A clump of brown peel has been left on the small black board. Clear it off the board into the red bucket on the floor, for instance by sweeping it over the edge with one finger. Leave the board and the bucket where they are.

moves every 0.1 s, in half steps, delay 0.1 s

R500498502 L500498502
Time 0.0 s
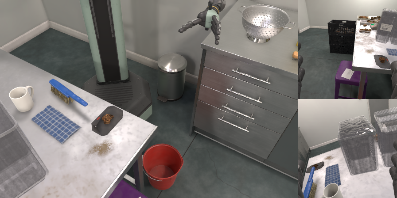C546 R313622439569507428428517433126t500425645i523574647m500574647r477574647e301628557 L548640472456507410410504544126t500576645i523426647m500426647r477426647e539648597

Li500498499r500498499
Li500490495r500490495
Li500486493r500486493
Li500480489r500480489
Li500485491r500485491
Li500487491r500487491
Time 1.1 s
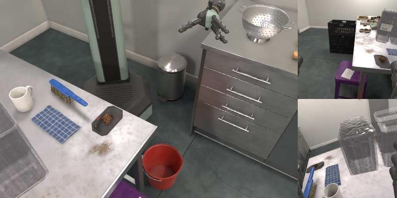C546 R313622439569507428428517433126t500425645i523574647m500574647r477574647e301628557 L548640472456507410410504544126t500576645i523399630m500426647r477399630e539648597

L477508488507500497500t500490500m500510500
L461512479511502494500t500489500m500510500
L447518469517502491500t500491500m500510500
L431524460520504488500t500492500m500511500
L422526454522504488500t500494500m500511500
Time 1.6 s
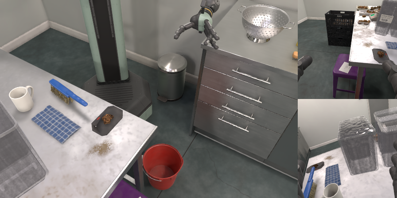C546 R313622439569507428428517433126t500425645i523574647m500574647r477574647e301628557 L538644466456518412411505546103t500562646i523401632m500441647r477401632e540648595

L419528452524502487500t500494500m500511500
L419528452524502485500t500494499m500511500
L419528452524504485500t500493499m500511500
L419528450526504487500t500492499m500512500
L419530450526502487500t500491500m500510500
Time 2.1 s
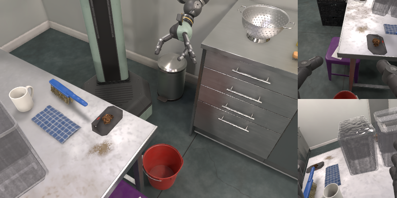C546 R313622439569507428428517433126t500425645i523574647m500574647r477574647e301628557 L515652452456542421414506550078t500553645i523401633m500458647r477401633e545648581

L419530450526502485500t500491500m500505500
L419528450524504485500t500491500m500503500
L419528450524504487500t500491500e476496378
L419528452524502487500t500491500e462494375
L417528451526504487500t500496500i500497497m500509499r500497497e467474374
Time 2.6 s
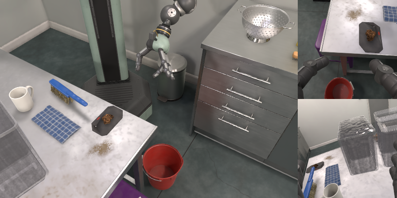C546 R313622439569507428428517433126t500425645i523574647m500574647r477574647e301628557 L492660438461565435416505554059t500541645i523401633m500465647r477401633e545647552

L419530450524504487500t500487498i500499499m500524494r500499499e470458377
L421534448524504487500t500498500i500496496m500499500r500496496e465450381
L423538450524502487500t500499500i500496496r500496496e443456387
L423542452524502487500i500496496r500496496
L428550457524504487500
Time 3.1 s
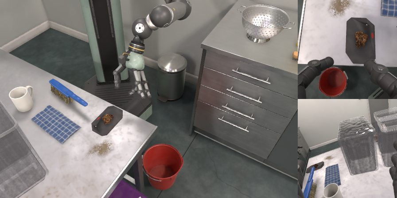C546 R313622439568507427428517433126t500425645i523574647m500574647r477574647e301628557 L470670424469582453419503558048t500535645i523402633m500470646r477402633e533637519

L439556461518504488500i500494494r500494494
L453558466511502492500
L469554477506500497500e450502481
L479548484i500496496r500496496
L490538492500500500500
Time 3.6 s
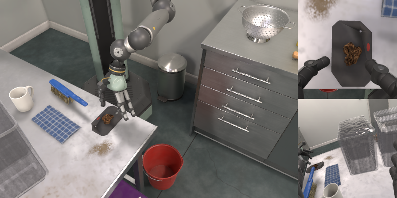C546 R313622439569507428428517433126t500425645i523574647m500574647r477574647e301628557 L456685415475590465420501560052t500536645i523401632m500466647r477401632e515632504

L495524497
L500510500
hold
L502498502i500496496r500496496
hold
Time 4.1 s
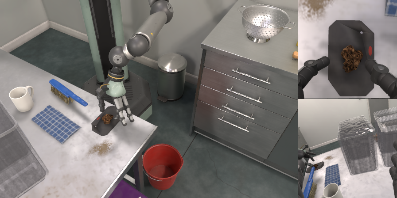C546 R313622439569507428428517433126t500425645i523574647m500574647r477574647e301628557 L455690414475590465420502560052t500536645i523402633m500466647r477402633e512634505

hold
hold
Li500496496r500496496
L503496504
hold
Li500494494r500494494
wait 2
L500498502t500499500i500496496m500501500r500496496
L496500503i500498498r500498498
L494504501
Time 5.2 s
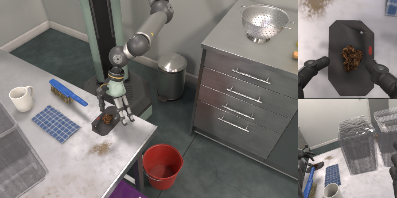C546 R313622439569507428428517433126t500425645i523574647m500574647r477574647e301628557 L455690414475590465420502560052t500535645i523401632m500466647r477401632e512634505

L492506502
L494506501i500498498r500498498
L494506503
L494506503
L494508501i500497498r500497498
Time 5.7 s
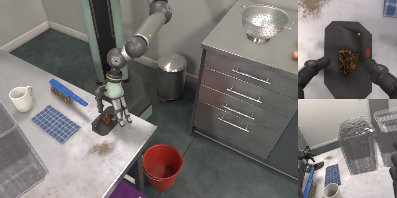C546 R313622439569507428428517433126t500425645i523574647m500574647r477574647e301628557 L453692414475590465420502560051t500535645i523403634m500467647r477403634e511634505

L496508501
L498508502i500496497r500496497
L498508502i500495496r500495496
L500510502
L500508502
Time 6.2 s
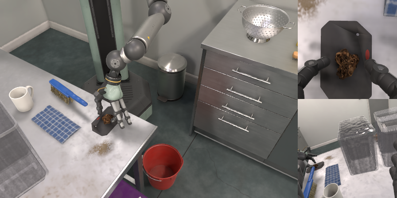C546 R313622439569507428428517433126t500425645i523574647m500574647r477574647e301628557 L452695414475590465420502560051t500535645i523399631m500467647r477399631e510635505

L503508504
L500510502
L502510502
L500508502
L502498502
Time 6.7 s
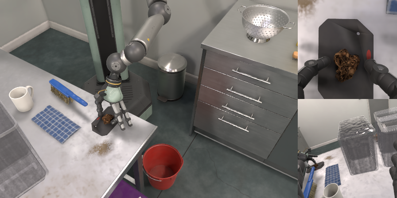C546 R313622439569507428428517433126t500425645i523574647m500574647r477574647e301628557 L452697414475590465420501560050t500535645i523397629m500467647r477397629e510635506

hold
hold
hold
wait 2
L503496504t500498500m500502500
Lt500495500m500505500
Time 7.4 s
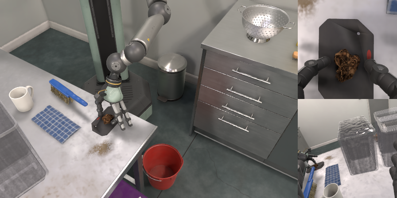C546 R313622439569507428428517433126t500425645i523574647m500574647r477574647e301628557 L452697414475590465420501560050t500535645i523397629m500467647r477397629e510635506

L500496502m500505500
Lt500495500m500505500
Lt500495500m500505500
Lt500495500m500505500
Lt500495500m500505500
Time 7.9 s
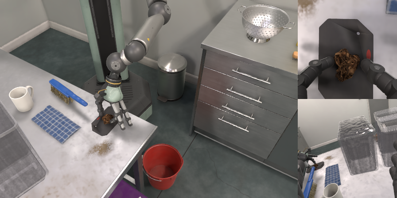C546 R313622439569507428428517433126t500425645i523574647m500574647r477574647e301628557 L452697414475590465420502560037t500529645i523397629m500474647r477397629e510635506

Lt500495500m500505500
Lt500495500m500505500
Lt500495500m500505500
Lt500495500m500505500
Lt500498500i500501500m500504499r500501500
Lt500496498i500503502m500509496r500503502
Lt500492497i500506505m500514495r500506505
